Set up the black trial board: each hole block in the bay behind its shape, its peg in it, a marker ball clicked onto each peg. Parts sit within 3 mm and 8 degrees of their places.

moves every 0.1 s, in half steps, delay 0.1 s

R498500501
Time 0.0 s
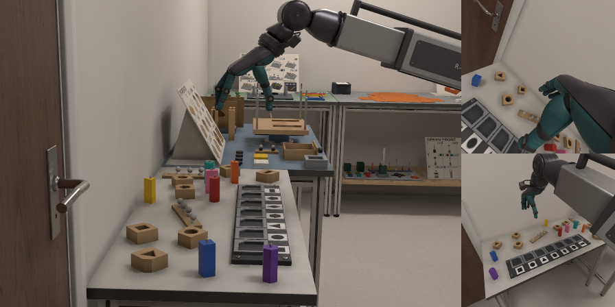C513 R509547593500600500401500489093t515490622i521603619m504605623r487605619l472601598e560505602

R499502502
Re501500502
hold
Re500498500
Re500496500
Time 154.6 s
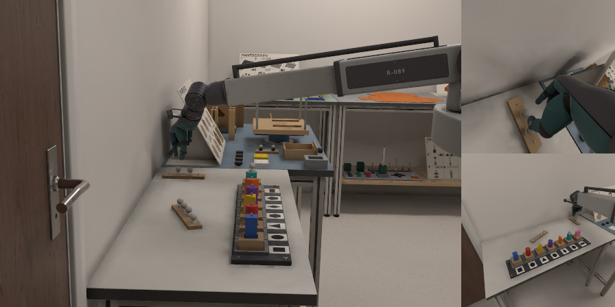C513 R461606726500600500454500589012t515525621i515569623m506536587r491531579l482532570e501552695

R497528504
R497536504
R500540500i500499500
R500534500t500504501i500496500
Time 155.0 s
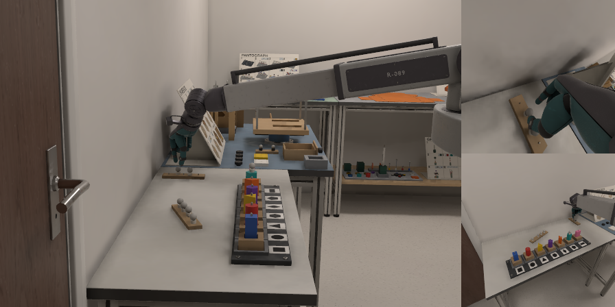C513 R461613726500600500454500589012t515525621i515569623m506536587r491531579l482532570e500559695

R500522500
R500512500t500504500i500496499
R500506500t500505500i501496500
Rt500505500i500498500
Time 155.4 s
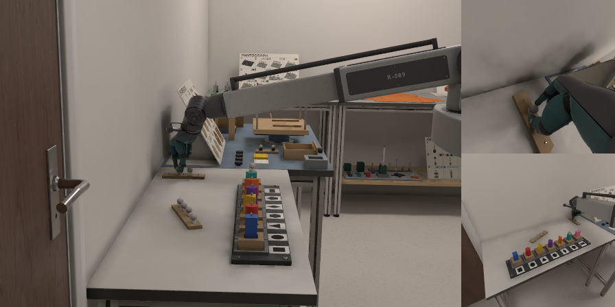C513 R461617726500600500454500589004t515531622i516564622m506536587r491531579l482532570e500562695

Ri500500501
Rt500505500i500498500
Rt500500499i501495499
Rt500503499i500497500r500500499
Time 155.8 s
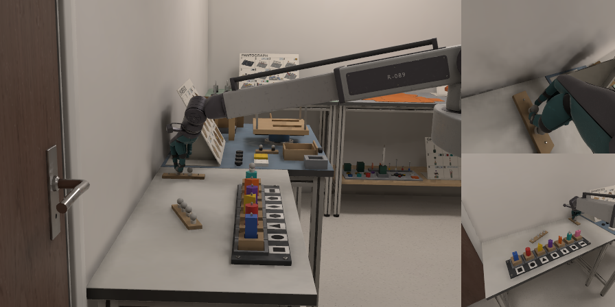C513 R461617726500600500454500589002t515532622i516563622m506536587r491531579l482532570e500562695

Rt501508497i501493499m500499497r500499496l501500498
Rt501511496i501493498m500498496l501499496
Rt501510497i501491498m500498496r500499496l502499496
R500498500m500498496r500499496l501499496
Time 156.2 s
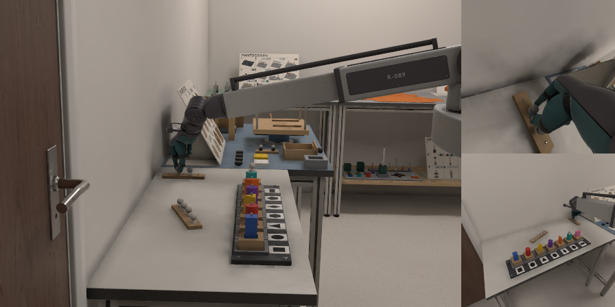C513 R461617726500600500454500589000t515535622i516563622m506535583r491531575l483531566e500562695

R500482500m500498496r500499496l501500496
R501460497m500499496r500499496l501499496
R513428489m501499496r500499496l501500496
R529402477499500498500m501499496r500499496l501500496
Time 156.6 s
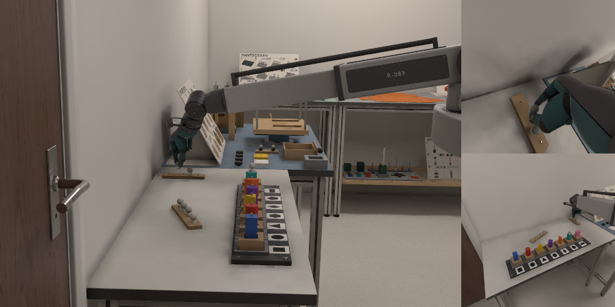C513 R462608725500600500454500589000t515535622i516563622m507533579r492529571l484530561e502554694

R554404456m500499496r500499496
R575424440497500499500m500499496r500499496l500500498
R588454429m500499496r500500496l500500498
R593482425498500496500
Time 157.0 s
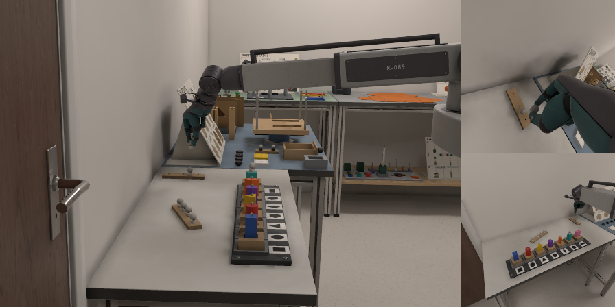C513 R477591713500600499454501589000t515535622i516563622m507532574r492528567l484531557e517539683

R594496424m500500497r500500497
R594500424496500497500
R594500424496500497500
R595502426496500495500i502490498m500501498r500501497
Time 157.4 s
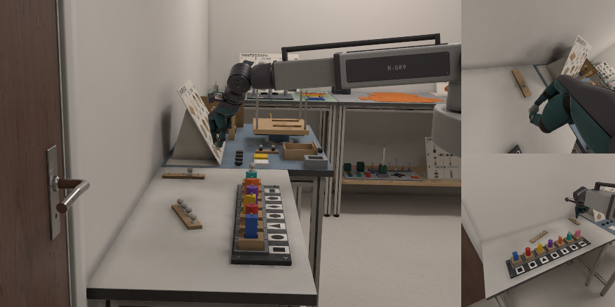C513 R498590696501600498454502589000t515535622i516563622m507532571r492528565l484531556e538537669

R592502427
R583502433498500496500
R562504448498500496500
R540508468
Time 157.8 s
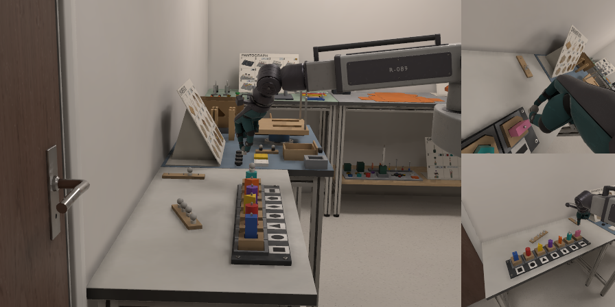C513 R517591681503600497454504589000t515534622i517562622m507533570r492529564l483531556e555537657

R517512485
R503516496
R498514501
hold
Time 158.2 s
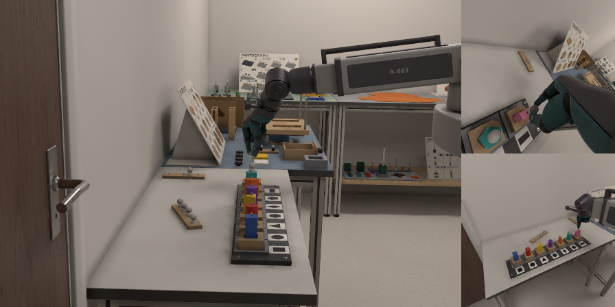C513 R518593680503600496454505589000t515534622i517562622m507533570r492529564l483531556e557539655

hold
R498502501
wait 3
R501504502502500499500
R503508501503500501500
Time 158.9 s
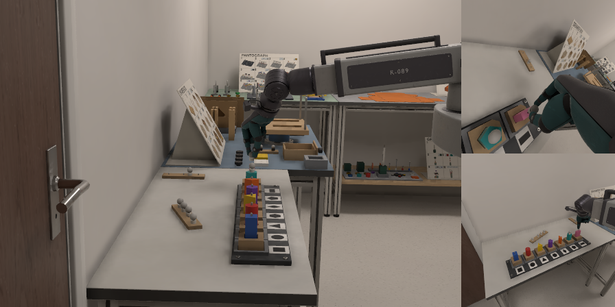C513 R519594680503600497454504589000t515534622i517562622m507533570r492529564l483531556e557539655

R500508500503500501500t502509497i500492498
R498508501
R498508501
R498508501
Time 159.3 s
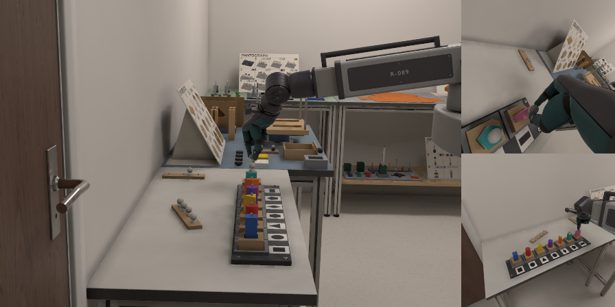C513 R519596680503600498454503589000t516534622i516563622m507533570r492529564l483531556e557541654

R498508501
R498508501
hold
hold
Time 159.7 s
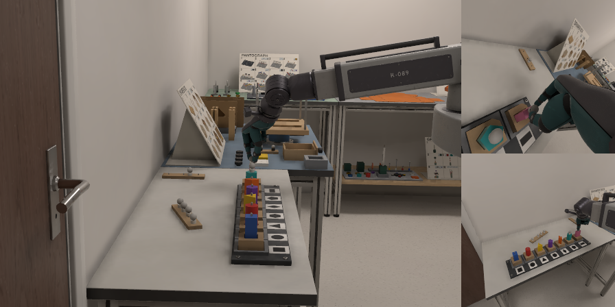C513 R519597680503600498454503589000t516534622i516563622m507533570r492529564l483531556e557542655

hold
R500502500t502518493i503482495m500500502r500501500l500500503
R500504500t504529486i506471489m500500503l500500504
R498508501t505535481i507464484m500500502l500500502
R498512501m500500499r499500498
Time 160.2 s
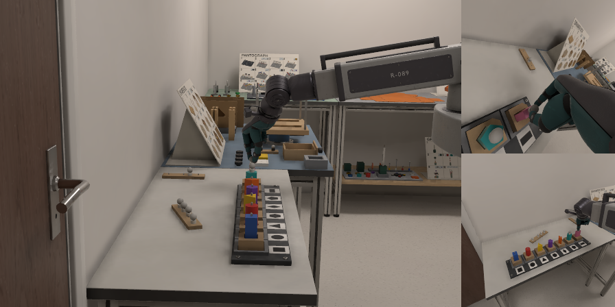C513 R519598680503600498454503589000t516536622i516562622m507533572r492530565l483531558e557542654

R498514501
R498516501l501500500
R498516501i507464483l501500500
hold
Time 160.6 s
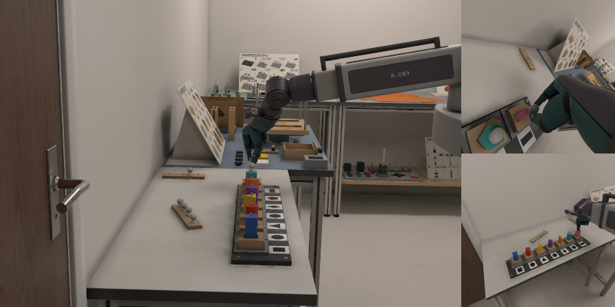C513 R519598680503600498454503589000t516536621i516562622m507533571r492529564l483531557e557543654

hold
R498508501t502518493i503481494r500500499
R498502501t500501500i500501500r500500501l500500501
R498502501t500499500r500500501l500500501
R500502500r499500500l501500500
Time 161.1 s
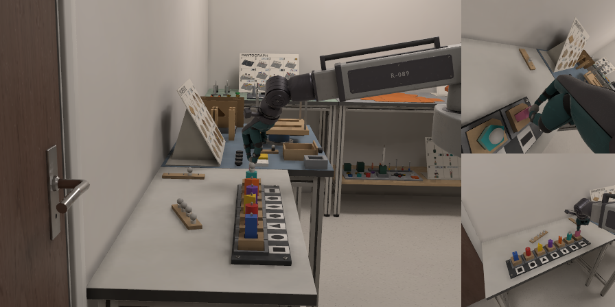C513 R519598680503600498454503589000t516534622i516565622m507533571r492529565l482531558e557543654

Rt500500499i500499500r500500499l501500500
R498498501t500500499i500501500
R498480501t500495499i499504500m500500501r500501500l500500501
R495460504500498500500t500491500i499507500m500502505r500501506l500500502
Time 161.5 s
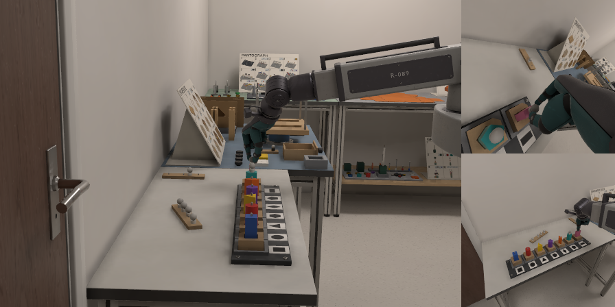C513 R519595680503600498454503589003t516531621i515567623m507533571r492530565l482531557e557541654

R485444514500490500500i500505500m499502510r499501507l500501509
R469438528500476500500t499496501i500502500m499501506r499501506l500500506
R443458552500456500500i500499500m499502509r499501507l500501507
R420486574501438502500m500501506l500502504
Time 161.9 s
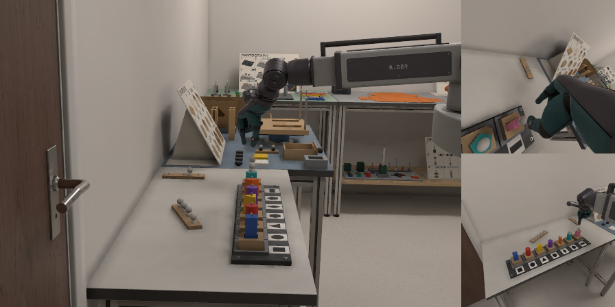C513 R510584688504600499433504574012t515525622i515570623m506535582r491531575l482531565e554532662

R406500587500430504500m500501506r500500504l500502504
R404506591500426504500m500501503r500500502
R403518593500424504500m500501502l500500503
R403534593500424504500l500500503
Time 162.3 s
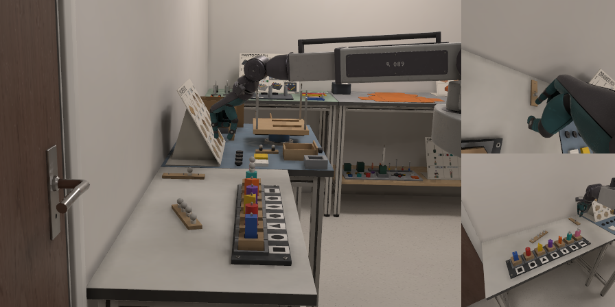C513 R491586705503600500406503534012t515526622i515570623m506536586r491531578l482533568e540534689

R405554590500426504500
R413570582498432505500m500500501
R435572562497448504500
R459564540499468503500
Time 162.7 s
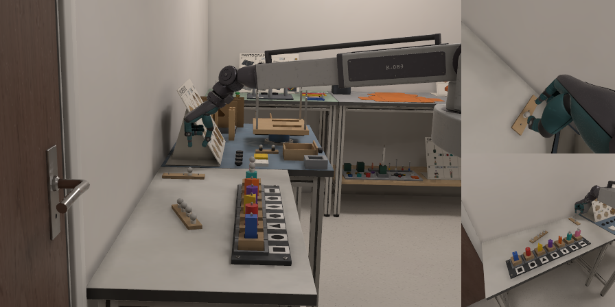C513 R473599722501600500401501485012t515526622i515570623m506536587r491531578l482532570e521546717

R482546518499486503500
R495528503
R499514498500500500500
R499508498
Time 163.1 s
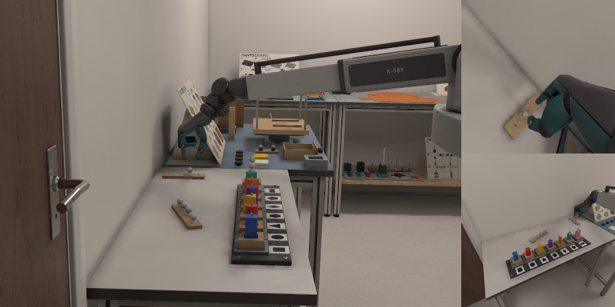C513 R471606724500600500402500478012t515526622i515570623m506536587r491531578l482532570e518552722

hold
hold
hold
R498514501
R496528500500498500500
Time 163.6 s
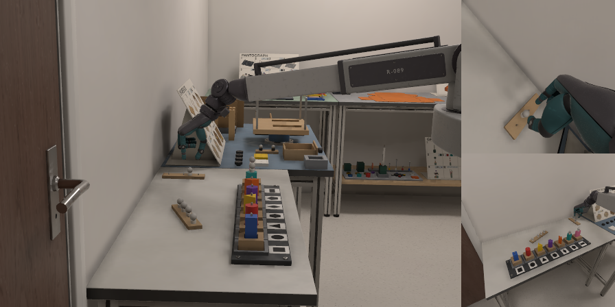C513 R471607724500600500402500478012t515526622i515570623m506536587r491531578l482532570e518553722

R497538499
R498540501t500502500i500496500
R498532501t500505500i501493499
R500522500
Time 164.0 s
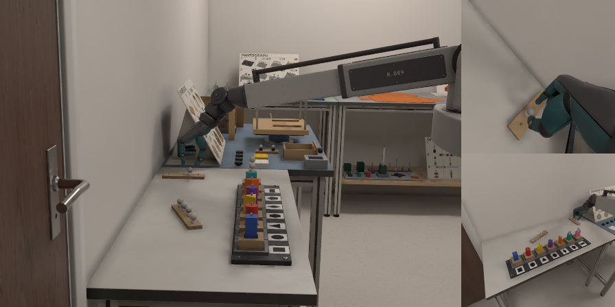C513 R470615724500600500403500478009t515527622i515566623m506536587r491531578l482532570e517560722

R502512499t500504500
R500506500t500504500i500501500
Rt500504500
Rt500504500
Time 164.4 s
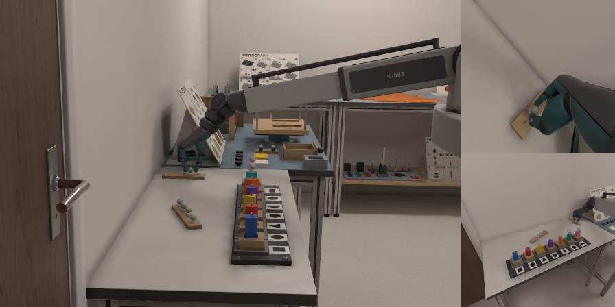C513 R470617724500600500403500478003t515532622i516564622m506536587r491531578l482532570e517562722

Rt500499500i500501500
Rt500500499i499504501
Rt501505498i500501500m500500499r500500498l501500500
Rt501510497i501495499m500498496r500499496l501499496
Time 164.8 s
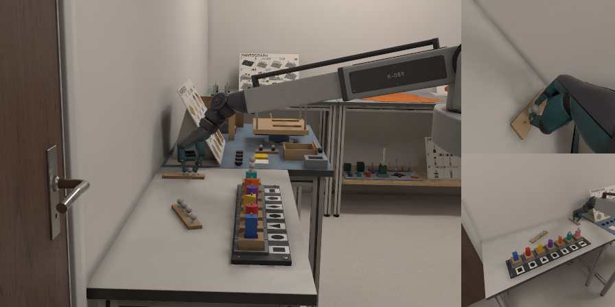C513 R470617724500600500403500478003t515534621i515567623m506536587r491531578l482532570e517562722

Ri501493499l502499496
Rt500498501i500501500m500500501r500500501l500500502
R500498500t500501500i500496500m500501500r500500499l500501502
R500482500t501505498i501493499m500499496r500499496l500500498
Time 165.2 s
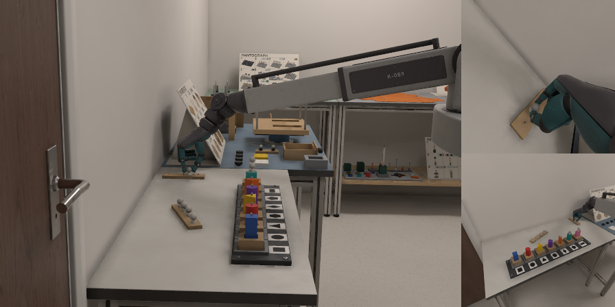C513 R470616724500600500403500478000t515535621i515566623m506535585r491531577l482532568e517562722

R501460497m500498496r500499496l502499496
R507428483500498500500t501508498i501493499m500498496r500499496l502499496
R517402465501492502500m500499496r500499496l501500496
R535402439501486502500m500499496r500499496l501499496
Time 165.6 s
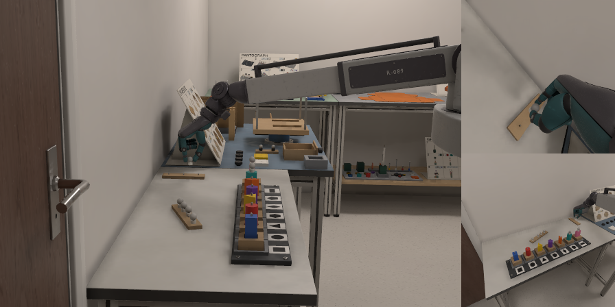C513 R472602720499600500403499475000t516536621i516565623m506533580r491530573l484531563e520549719

R550422414501482502500t501509497i501492498m500499496r500499496l501499496
R558454399501480502500m500499496r500499496l500500497
R560482394498478501500m500499496r500499496
R562496393498476501500m500499496r500500496l500501499
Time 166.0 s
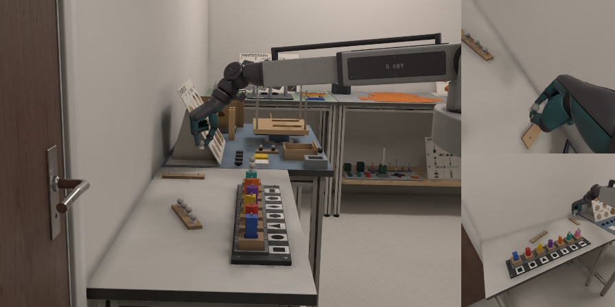C513 R484591700497600501408498461000t516537621i516565622m507532575r492528568l483530558e532539703

R562500393498476501500
R562502393498478501500m500500497r500500497l500500499
R562502393498476501500
R562502393498476501500
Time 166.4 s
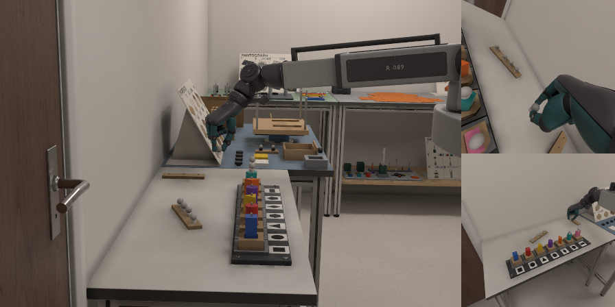C513 R500590674495600500417496444000t516537621i516565622m507532571r492528566l483531557e544539685

R562502393498478501500m500501499r500501497
R561502391498478501500
R560502394498476501500
R553502408498480501500
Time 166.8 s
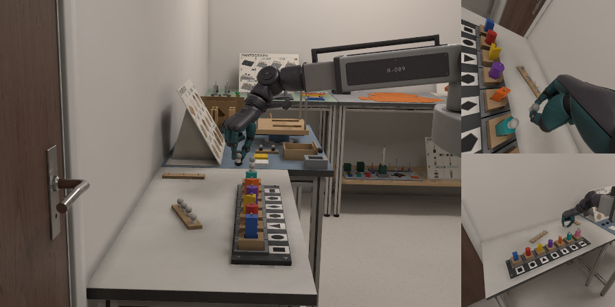C513 R513591651494600500428495431000t516537621i516565622m507533570r492529564l483531556e556539668

R542502426498484501500
R525504455498490501500
R510506480497494499500
R502512495
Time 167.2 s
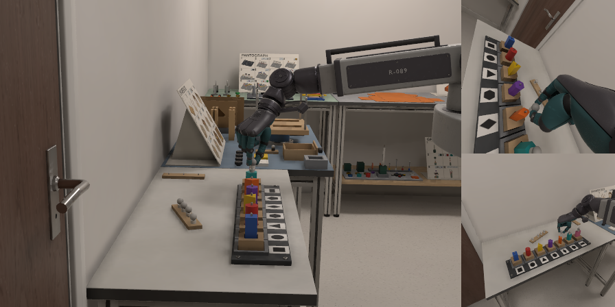C513 R518591642493600499432494427000t516537621i516565622m507533570r492529564l483531556e561539660

R500516500
R498512501
R498506501
hold
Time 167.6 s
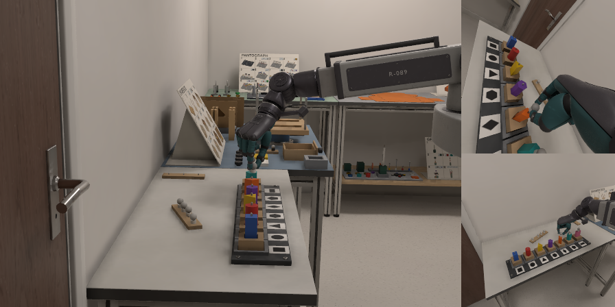C513 R518594642494600498432494427000t516537621i516565622m507533570r492529564l483531556e561541660

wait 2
R497504504497500499500
R494506505489500496500
R492508506487500495500
R494510505
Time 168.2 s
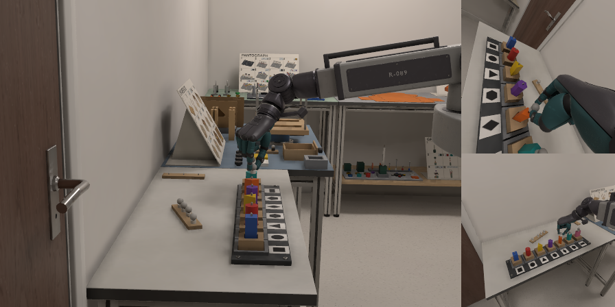C513 R517595642496600492432491427000t516537621i516565622m507533570r492529564l483531556e559543663

R498510501
R500510500
R498510501
R498510501
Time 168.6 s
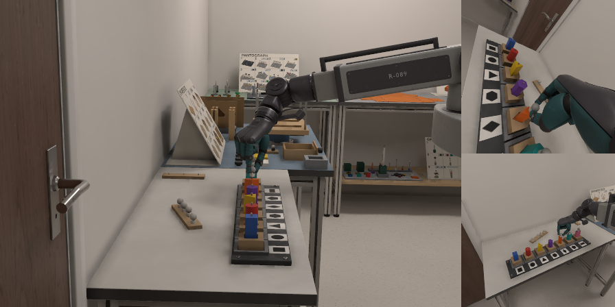C513 R517597643496600491432491427000t516537621i516565622m507533570r492529564l483531556e559545664

R498508501
hold
hold
R500504500
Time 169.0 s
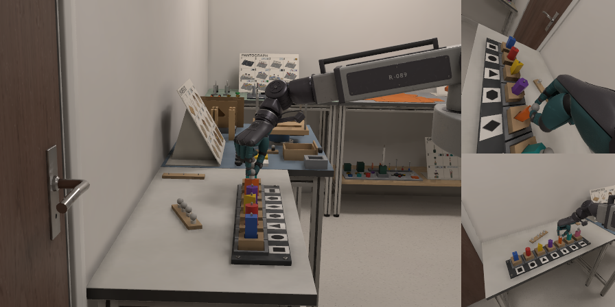C513 R517598643496600491432491427000t516537621i516565622m507533570r492529564l483531556e559546664

Rt501517493i502483496m500500502r500501500l501500503
R498508501t504528486i505470490
R498512501t505533481i507464485m500500501r500500499l501500502
R498514501i507464485l501500500
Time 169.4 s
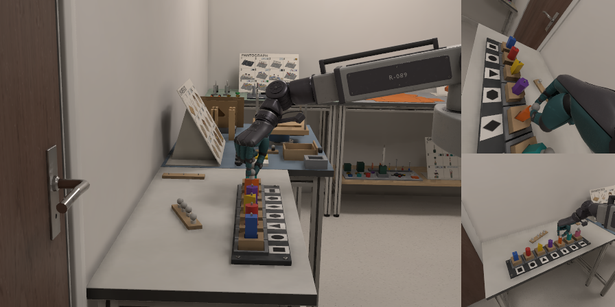C513 R517598642496600491432491427000t515539621i515565622m507533572r492530566l483531558e559546664

R498516501i507464485m500500499
R498516501t505531482r500500498
Rm500500499
hold
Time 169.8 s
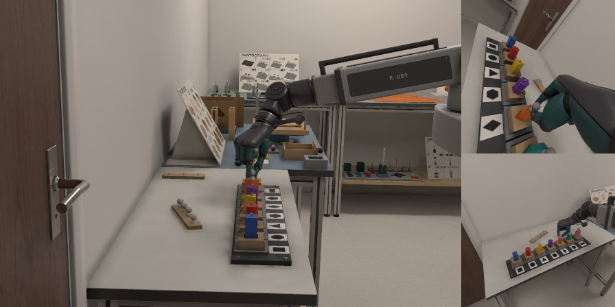C513 R517599643495599491432490427000t516540620i515565623m507533571r492529565l483531557e559547664

hold
R498508501t502516493i503481495
R498502501t500499500i500499500r499500500l500500501
R498500501i500501500r499500500l500500501
Rr501500500l501500500
Rt500500499r501500500l501500500
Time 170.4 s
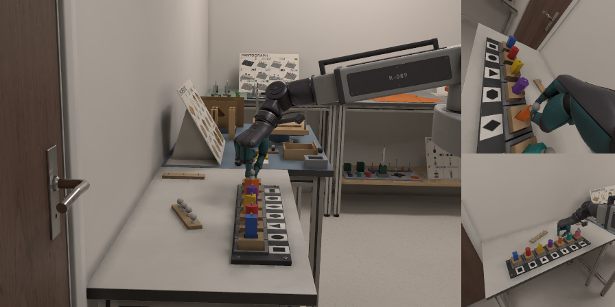C513 R517599643496600491432491427000t515537621i515567623m507533571r492529565l483530557e559546664

R500498500i500501500
R500482500t500496500i500504500m500500501r499500500l500500501
R496460502t500490501i500506500m500502505r499501506l499500505
R485430501t500489502m500501510r499501507
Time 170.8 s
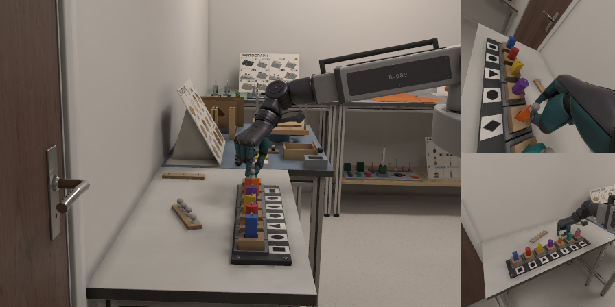C513 R517594643496600492432491427004t515533621i515571623m507533572r492529567l483530558e559543664

R468410498502502499500i500502500m500500509r499501504l500501509
R442426495504502498500t500497501m500502509r499501507
R420456494504504498500i500498500m499502507r500501503l500501503
R404490495504504498500i500498500m500501503r500501503l500501502
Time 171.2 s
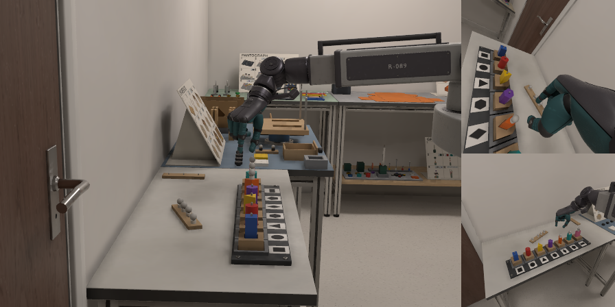C513 R508580642497600494431493428013t515526622i515572623m507535583r491530575l482531566e548530662

R402516494504504498500i500497500m500501503r500501502l500501502
R402542494504504498500l500501504
R403560491504506498500l500501504
R405572492504506500500l500501502
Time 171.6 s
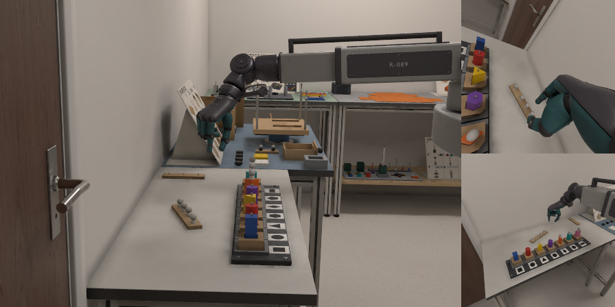C513 R485587640499600497428498430012t515526622i515569623m507536587r491532578l482532569e527536660

R412578493504504500500l500500501
R434574496504504500500l500500501
R460564499
R482546500
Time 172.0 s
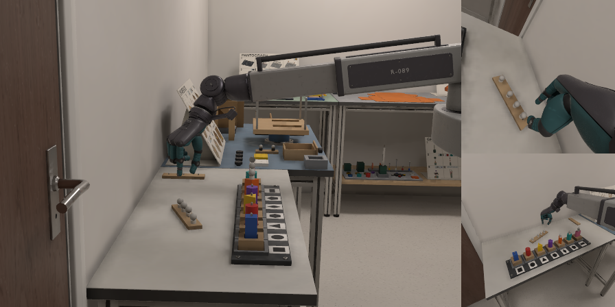C513 R470602639500600500427500432012t515526622i515569623m507536587r491532578l482532570e512548658

R494528501
R500514500
R501508502500500500500
hold
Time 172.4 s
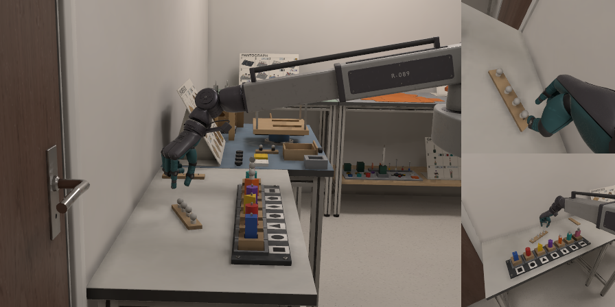C513 R470606639500600500427500432012t515526622i515569623m507536587r491532578l482532570e512552657

hold
hold
R500514500
R500528500
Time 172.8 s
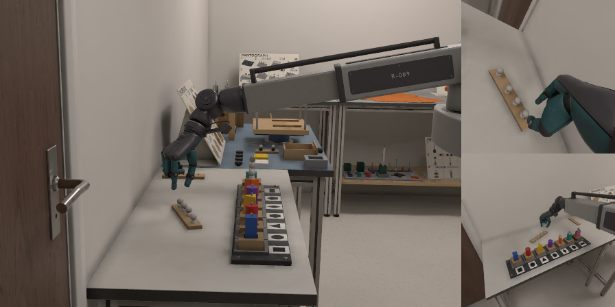C513 R470607639500600500427500432012t515526622i515569623m507536587r491532578l482532570e512553657

R500536500
R500538500t500502500i500496500
R500532500t500506500i500493499
R498522501
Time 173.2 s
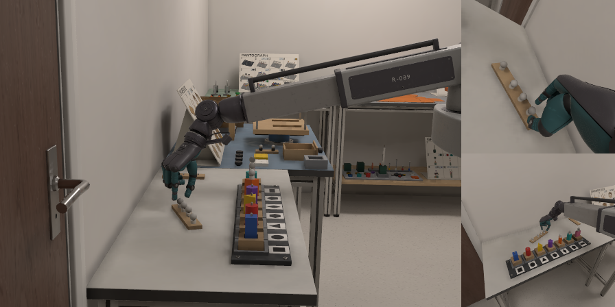C513 R470615639500600500427500432008t515528622i515566623m507536587r491532578l482532570e512560657

R500512500t500505500
R500506500t500505500
Rt500505500i500501500
Rt500503498m500500499
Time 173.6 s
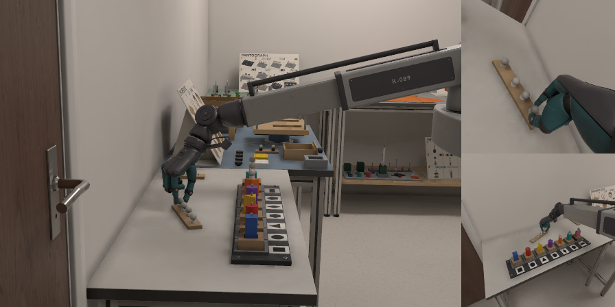C513 R470617639500600500427500432002t515533623i516564622m507536587r491532578l482532570e511561657

Rt501507497i501495499m500499496r500499496l501500497
Ri501493499m500498496l502499496
Rm500498496r500499496
Rm500498496r500499496l502499496
